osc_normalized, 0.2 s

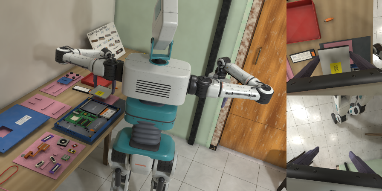R 304 -355 175, 0 0 -100, 55 83 0, 128. L 373 353 70, 0 0 -100, -26 -97 0, 125. Base. Camera -1325 -79 1094, 85 8 -51, 16 -98 12

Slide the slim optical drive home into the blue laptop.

[0.000, 0.000, 0.000, 0.000, 0.000, 0.000, -1.00, -0.008, -0.109, -0.088, 0.000, 0.000, 0.000, -0.78, 0.000, 0.000, 0.000]
